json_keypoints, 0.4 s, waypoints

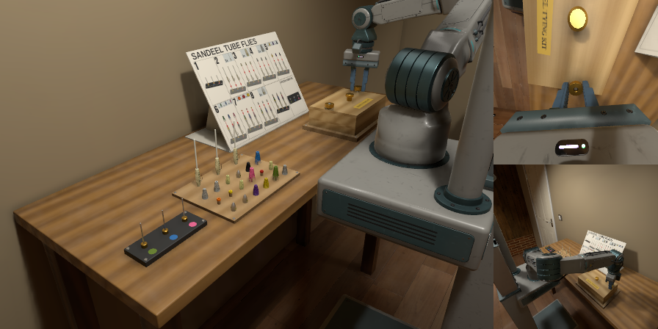R 358 -441 93, 1 0 -100, 97 25 1, 26. Base. Camera -131 835 480, 54 -71 -46, -80 -60 -3
{"arm": {"points": [357.1, -441.4, 213.2, 336.0, -446.8, 93.0, 380.7, -435.0, 93.5]}, "base": [0.0, 0.0, 0.000]}

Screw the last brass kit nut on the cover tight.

{"arm": {"points": [357.3, -442.3, 216.1, 349.8, -437.1, 96.0, 367.5, -446.8, 96.2]}}
